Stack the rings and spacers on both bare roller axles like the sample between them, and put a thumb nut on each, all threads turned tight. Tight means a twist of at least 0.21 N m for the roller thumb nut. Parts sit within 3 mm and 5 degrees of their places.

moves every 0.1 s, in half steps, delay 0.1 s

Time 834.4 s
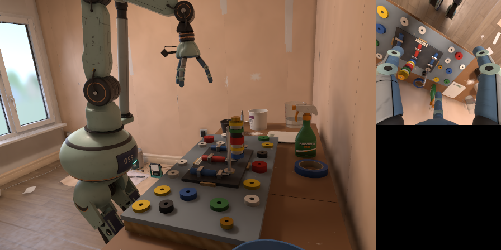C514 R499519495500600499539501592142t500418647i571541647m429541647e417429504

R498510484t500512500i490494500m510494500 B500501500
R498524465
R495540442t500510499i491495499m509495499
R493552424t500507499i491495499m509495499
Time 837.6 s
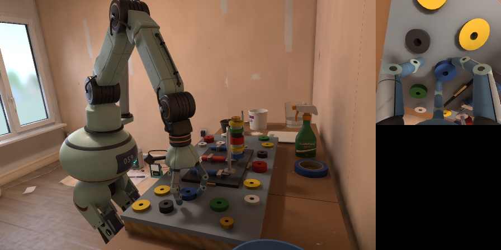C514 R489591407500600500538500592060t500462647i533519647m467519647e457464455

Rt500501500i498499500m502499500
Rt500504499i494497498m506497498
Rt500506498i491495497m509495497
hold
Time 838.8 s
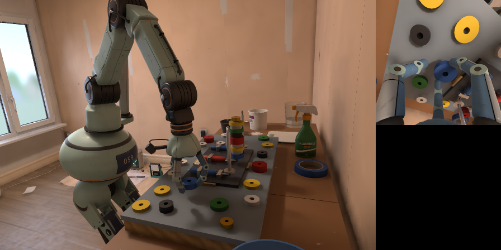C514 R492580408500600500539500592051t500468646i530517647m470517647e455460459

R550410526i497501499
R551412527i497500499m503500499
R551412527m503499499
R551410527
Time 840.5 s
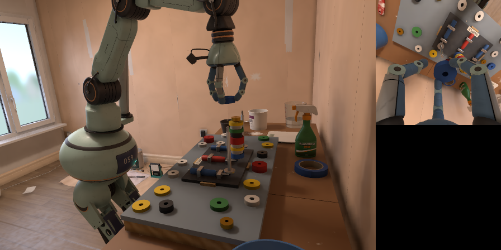C514 R523527425500600500539500592050t500468647i529516647m471516647e456449477

R497546500i494499499m506499499
R497566500
R497570500m507499499
R500560500i493499499
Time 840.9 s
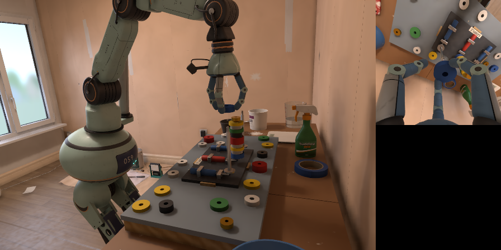C514 R522537425500600501539500592050t500468647i529516647m471516647e457451475

R500546500
R500542500m507500498
R500550500
R499556499508500494500
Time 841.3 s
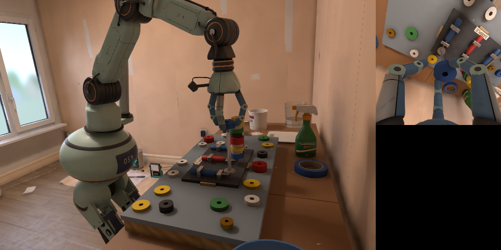C514 R522548425500600501539500592050t500468647i529516647m471516647e460454474

R499554496521500490500
R494556494534500485500i493499498m508499498
R496560493541500484500
R496562493542500482500m509498498
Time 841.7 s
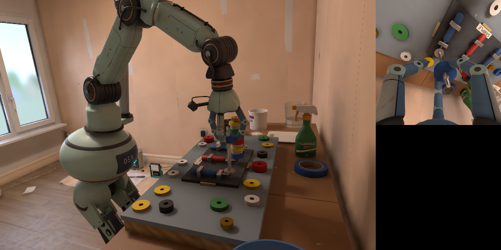C514 R522560425508598518538480590050t500468647i528517646m470517647e462461464

R497560494539500482500m510498497
R497560497529500487500
R499564499m511498497
R497560500504500499500
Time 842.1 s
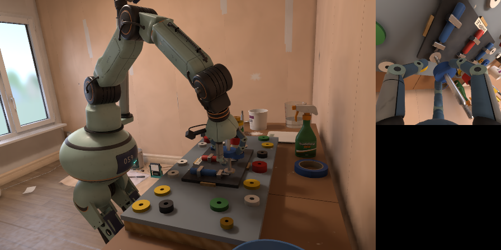C514 R522574425517589541535455582050t500468647i528517646m470517647e464473454

R499550501501500499500t500498500i495499499m510498498
R497534500t500490500i504503499m502502498
R497516500i505504499m501503498
R499506501i506505500m500504499
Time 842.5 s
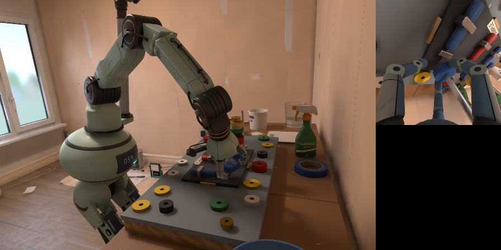C514 R522583425518589542534454582054t500464647i528517646m469518646e466477452

Ri506503501m500503500
Ri504501501m499502500
Rm499501500
Rm499500500
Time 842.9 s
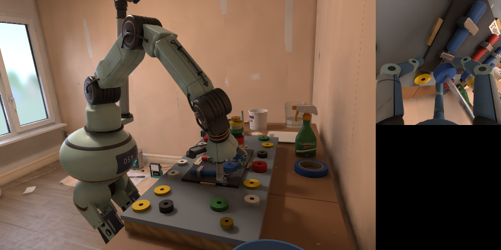C514 R522583425518589542534454582066t500458647i535521647m467522646e466477452

Ri501500500m499500501
R500494497m498499501
R497480489m498499501
R498470476496500501500m498499500
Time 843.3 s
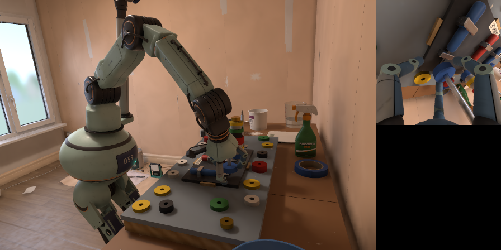C514 R522582425518589542534454582067t500458647i536521647m465522646e465477452

R506470453486500506500
R519478435478500509500t500505500i496497500m504497500
R530494423471500513500
R535508417466500515500t500505500i496497500m504498500
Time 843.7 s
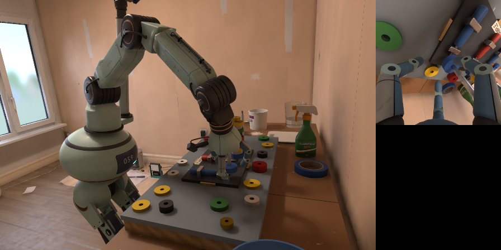C514 R524577413513594531536466587064t500460647i535520647m466520647e467480451

R538514417463500515500t500502500
R534518427465500513500t500505499i493496499m507496499
R523520450470500510500t500501500i498499500m501499500
R515520473479500507500t500501500
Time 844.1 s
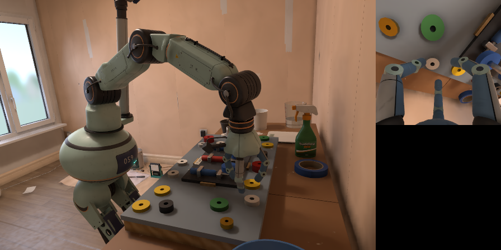C514 R530580397503599510538490592055t500464646i531517647m469518646e471489450

R507512490m498501500
Ri501501500
R500500500
hold
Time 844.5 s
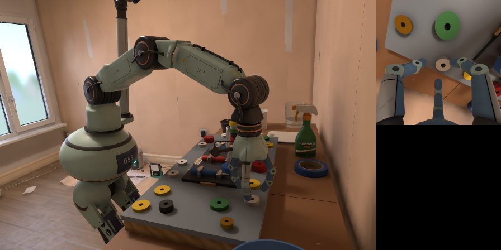C514 R532582393500600500539500592054t500465646i530517647m469517646e473492450

R500506500
R500528500
R501544501
R503542500
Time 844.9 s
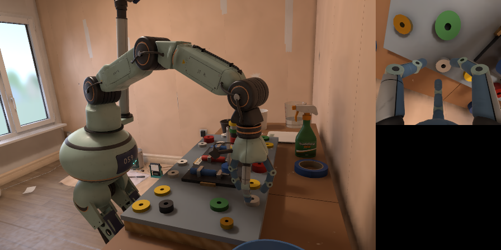C514 R532585393500600500539500592054t500465646i530517647m469517646e474494450

R501530499t500504500i496498500m504498500
R500516500
Rt500504500i496498500
Rt500504500i496498500m504498500
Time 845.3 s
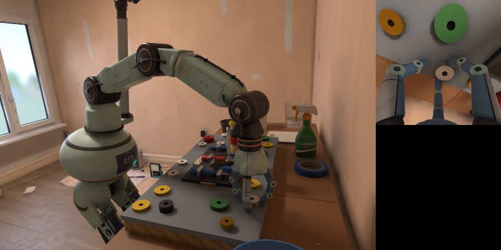C514 R532591393500600500539500592048t500468646i528516647m472516646e475498449

R500500500t500504500i496498500
Rt500501499i497498499m503499499
Rt500503499i493497498m506497498
Ri493497497
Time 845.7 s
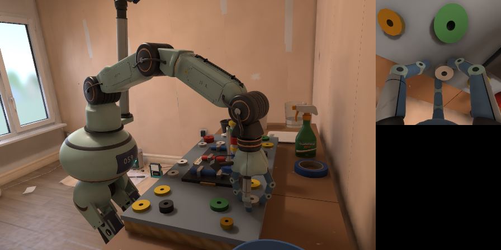C514 R532592393500600500539500592043t500472646i526514647m473515647e475498449

Rm506497498
hold
R500490500
R500470500
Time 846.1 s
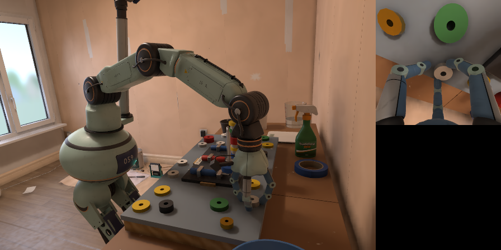C514 R532591393500600500539500592039t500475645i525512646m473513646e475497449

R500444500
R500418500
R500400500
R500396500
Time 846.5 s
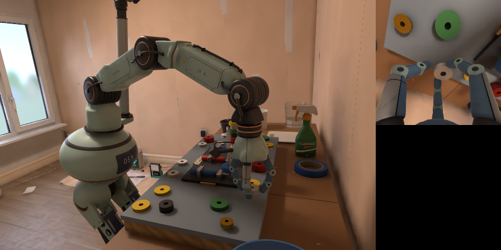C514 R532577393500600500539500592039t500475645i525512645m473513646e473489451

R499404510
R492416528
R484426551
R479436571
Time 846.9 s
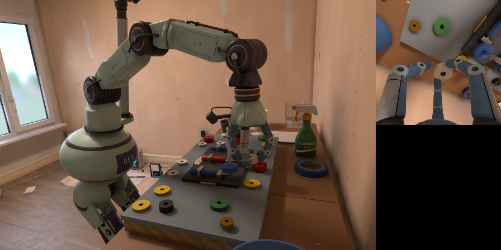C514 R531557397500600500539500592039t500475645i525512645m473513646e469475457

R476442580
R474444581
R474448581
R477460575
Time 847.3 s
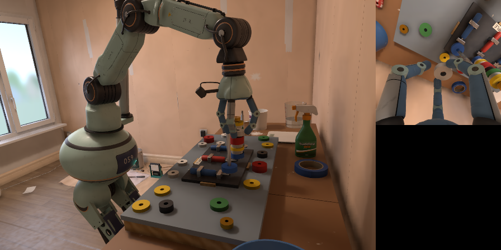C514 R526545415501600500539500592039t500475645i525512645m473513646e461457470

R483480558
R491504533
R496514513
hold
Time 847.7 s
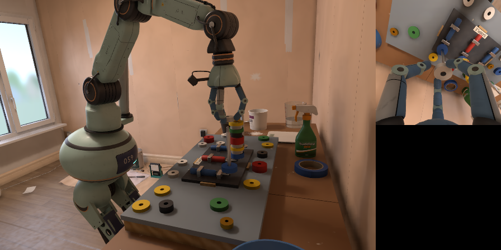C514 R523542425500600500539500592039t500475645i525512645m473513646e458452475

hold
hold
R500506503503500497500
R500514506504500493500
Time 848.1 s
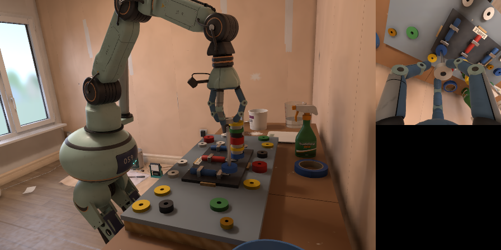C514 R522543426501600501539499592039t500475645i525512645m473513646e458452475

R500518503504500493500
R500520500
R500536500
R499550501503500500500
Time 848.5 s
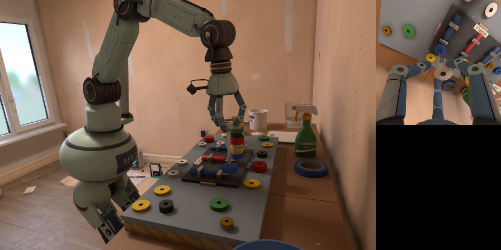C514 R523547426504600503539496592039t500475645i525512645m473513646e458452474

R499554499513500496500
R499552496525500491500
R497554494535500487500i496500499
R497556494539500485500
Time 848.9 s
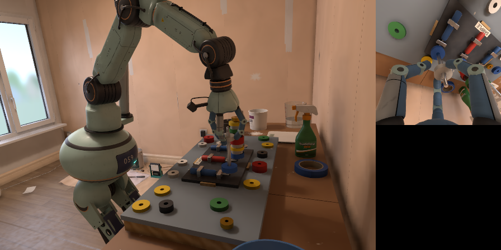C514 R523560426509598519538479590038t500475645i524511645m473513646e461459466

R497558494539500485500
R497556494534498488500
R497554497521500493500
R497550500
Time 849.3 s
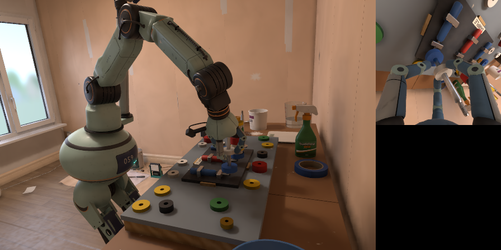C514 R523572426517589541535455582038t500475645i523512645m473513646e464471455

R499542501501500499500
R499532501
R499522499t500497500i499501500m504501499
R499510499t500493501i504504501m499503500
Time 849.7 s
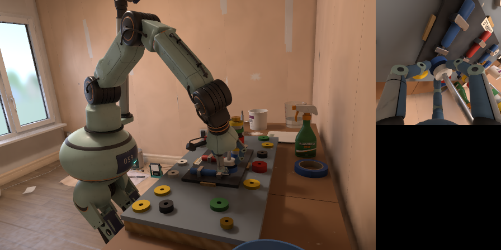C514 R523579426518589542535454582039t500474645i523512645m473513646e465475453

Rt500490501i508506501m496505500
R499500501t500492501i508505501m496504501
Ri505503501m496504501
Rm498501500
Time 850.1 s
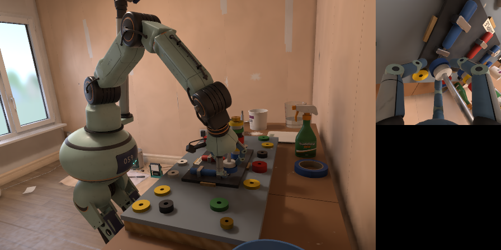C514 R522580426518589542534454582056t500464646i531518646m469518647e465475453

R500498497t500495500i504503500m496502500
R494490483497500500500
R484480468494500503500
R463476458489500506500i502501500
